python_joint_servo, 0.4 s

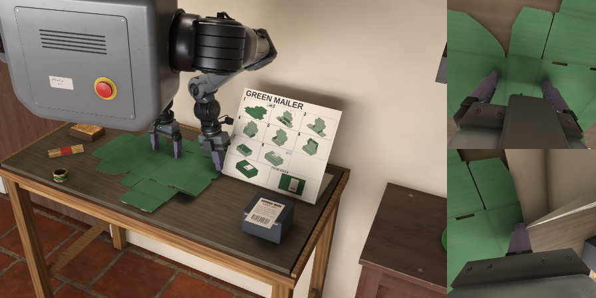R joints 73 9 -124 67 -65 -5 -10, 462 -152 43, -7 -24 -97, -28 -93 25, 0. L joints 32 -1 -27 50 -50 -72 54, 529 66 30, 1 -1 -100, -32 -95 1, 92. Torso joints 572. Base. Camera -844 -468 927, 83 19 -52, 24 -97 2
right.servo_j([1.277, 0.148, -2.161, 1.161, -1.134, -0.082, -0.171])
right.gripper.move(0.000)
left.servo_j([0.551, -0.011, -0.466, 0.876, -0.876, -1.256, 0.938])
left.gripper.move(0.092)
torso.move(0.572)
base.move(0.000, 0.000, 0.000)

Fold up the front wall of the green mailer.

right.servo_j([1.265, 0.161, -2.183, 1.169, -1.165, -0.093, -0.157])
left.servo_j([0.527, 0.007, -0.489, 0.862, -0.848, -1.233, 0.935])
left.gripper.move(0.094)
torso.move(0.571)
